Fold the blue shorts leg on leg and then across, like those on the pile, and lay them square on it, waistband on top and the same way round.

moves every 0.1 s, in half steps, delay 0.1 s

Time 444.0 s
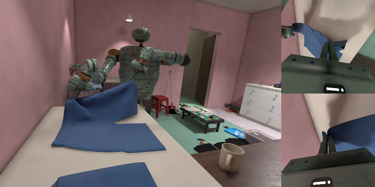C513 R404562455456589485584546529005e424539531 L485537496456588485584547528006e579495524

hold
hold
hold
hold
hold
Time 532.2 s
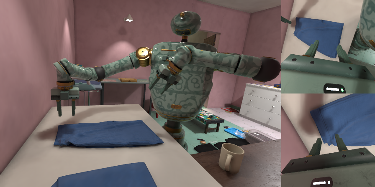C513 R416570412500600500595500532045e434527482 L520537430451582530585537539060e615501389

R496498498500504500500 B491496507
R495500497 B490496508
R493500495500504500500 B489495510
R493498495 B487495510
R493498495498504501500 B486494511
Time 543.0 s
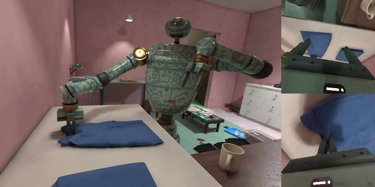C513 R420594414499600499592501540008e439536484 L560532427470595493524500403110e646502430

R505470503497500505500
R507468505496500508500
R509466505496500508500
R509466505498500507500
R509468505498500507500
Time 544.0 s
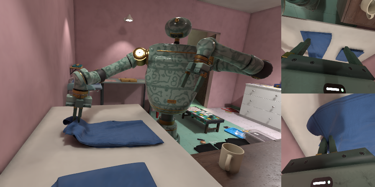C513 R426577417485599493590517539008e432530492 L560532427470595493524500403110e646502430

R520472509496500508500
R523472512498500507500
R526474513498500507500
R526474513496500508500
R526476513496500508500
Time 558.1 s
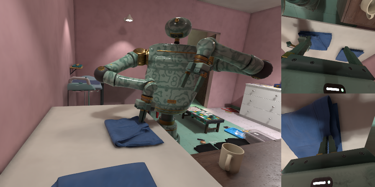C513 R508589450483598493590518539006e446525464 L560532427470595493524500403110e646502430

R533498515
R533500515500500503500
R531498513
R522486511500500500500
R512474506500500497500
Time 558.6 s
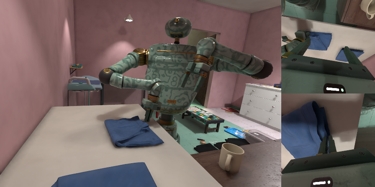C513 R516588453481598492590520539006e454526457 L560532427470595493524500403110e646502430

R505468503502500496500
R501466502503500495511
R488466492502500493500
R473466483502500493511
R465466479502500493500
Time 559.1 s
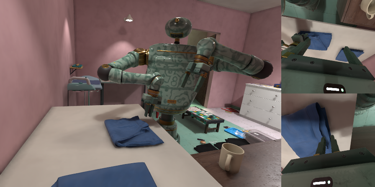C513 R514579452487599494591515539028e449520458 L560532427470595493524500403110e646502430

R464466478504500492511
R465466479505500493500
R465464479505500493511
R465466479504500492500
R467468478502500493500
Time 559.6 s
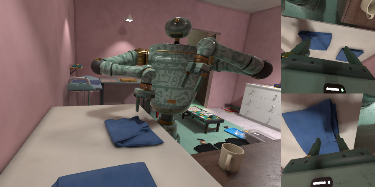C513 R504570446494600498592506540050e438512467 L560532427470595493524500403110e646502430

R479480486
hold
hold
hold
hold
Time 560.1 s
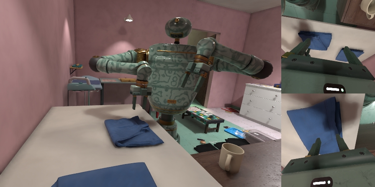C513 R501567444495600498592505540050e436510469 L560532427470595493524500403110e646502430

B503501503
B507502507
B512503512
B517504516
B521505520
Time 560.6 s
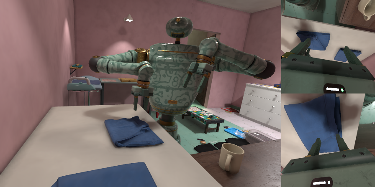C513 R505567438495600498590505543050e438510460 L564532423470595492527500404110e649502428

B524506522
B525506524
B525507524
B524507524
B523506522
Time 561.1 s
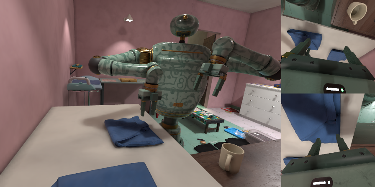C513 R515567420496600498586505550050e447510437 L575532410471595489535500406110e660502422

B520505519
B517504515
B512503511
R500498503 B507501507
hold
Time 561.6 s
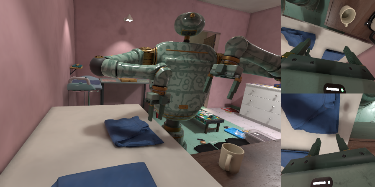C513 R522567409496600498584505555050e453510423 L582532402472595488540500408110e666502420

hold
hold
hold
hold
R475502507502502496500 L497496500498498501500
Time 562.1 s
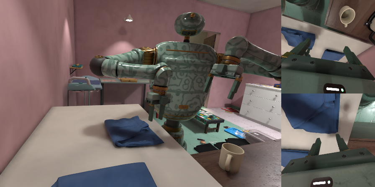C513 R521567409496600497584505555050e453510423 L582532403472595488540500408110e666502420

R450504515503504495500 L496492501498496504500
R438504519504506492500 L494490502498494504500
R439504517504506492500 L496490501498494504500
R440506515504506492500 L496490498497494505500
R440506515505506493500 L496492498497494505500
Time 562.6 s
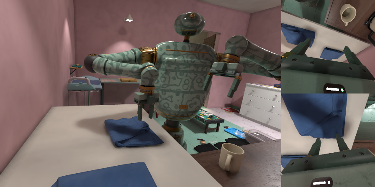C513 R506569413503600501586497551050e438508441 L581530402469594484544500410110e667501420

R440504515505506493500 L496492501498494504500
R440504515504506492500 L496490501498496504500
R441506517504506492500 L496490498497496505500
R441506517504506492500 L496492498497494505500
R440504515505506493500 L494492499498494504500
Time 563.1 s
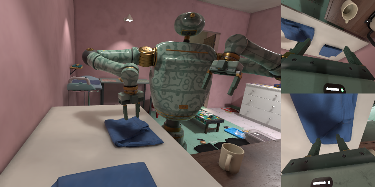C513 R490570417510599504588489546050e430500460 L580528402465592481549500413110e667501420

R439504517505506493497 L494490499497494503500
R439504517504506492497 L496490498495494504500
R440506515504506492500 L497492500497494505500
R441506517505506493500 L496492501498496504500
R443506516503506495500 L496492501498496504500
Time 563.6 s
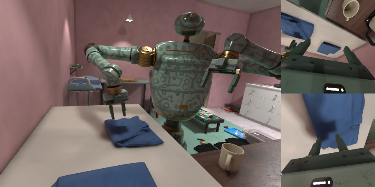C513 R474572422517598508589481540047e428492474 L579526402463590476553500415110e667500420

R460516512503504495500 L496490498497494505500
R478528508502502496500 L496490498497494505500
R487534506502500496500 L496492498498494504500
R489534506502500496500 L496492498498494504500
R488534507502500496500 L496490501497494505500
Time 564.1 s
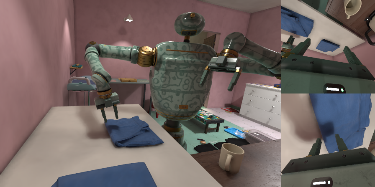C513 R467579424522597510589476538047e428491476 L577523401461588472558500419110e667499420

R488530507 L496490501497496505500
R494518505
R498506501500500500500
hold
hold
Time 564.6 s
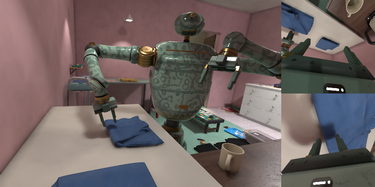C513 R465583425523597510589474538047e428492475 L577522401459586470559500420110e667499420

hold
hold
R502498499
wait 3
R501508502498500501500
R501518502498500504500
R500522503498500507500
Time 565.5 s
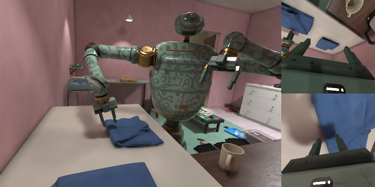C513 R465585424523597509589475538047e428492474 L577522401459586470559500420110e667499420

R500522503498500507500
R500522503497500505500
R500522503497500505500
R500522503498498507500
R501520502498500507500
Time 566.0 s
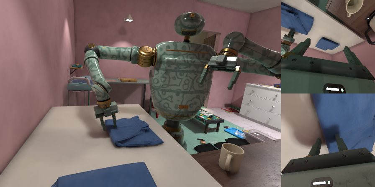C513 R465591425517598507590481539047e428495472 L577522401459586470559500420110e667499420

R501510502498500504500
R501502502
hold
hold
R500500500
R500502500
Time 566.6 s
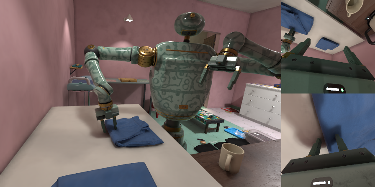C513 R465593425515599507590484539047e428495471 L577522401459586470559500420110e667499420

R501504502
R501504502
R500504500
R500504500
R500504503
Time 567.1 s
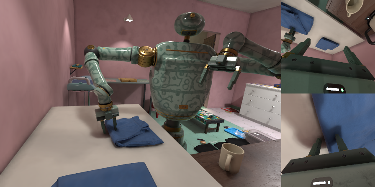C513 R466594425515599507590484539047e428496470 L577522401459586470559500420110e667499420

R500506503
hold
R500504500
hold
hold
R500504500500500500496
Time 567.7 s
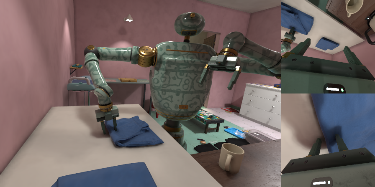C513 R466595425515599507590484539047e428496470 L577522401459586470559500420110e667499420

R501504502
R504504502500500500493
R504502502
R503502503498500501494
R503504503
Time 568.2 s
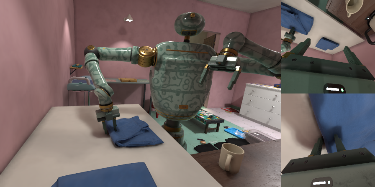C513 R467595426515599506590483539033e428496470 L577522401459586470559500420110e667499420

R503504503501500502495
R504502502
R503504503500500500493
R504504502
R505504503498500501494
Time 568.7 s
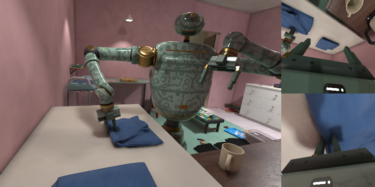C513 R467595426515599507590483539023e428496470 L577522401459586470559500420110e667499420

hold
R504504505500500500493
R505504503
R505506503500500500493
R505504503
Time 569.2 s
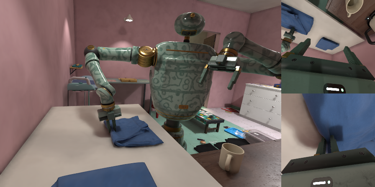C513 R468594426515599506591484539011e428496470 L577522401459586470559500420110e667499420

R505506503
R505506503
R505504503501500502495
R507504502 L500498500
hold
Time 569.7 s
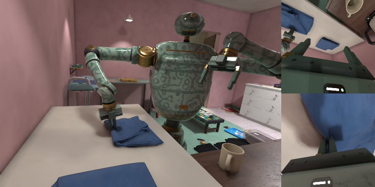C513 R470594427514599507591484539008e428496470 L577522401459586470559500420110e667499420

R502506499
hold
R503504500
hold
R500504500
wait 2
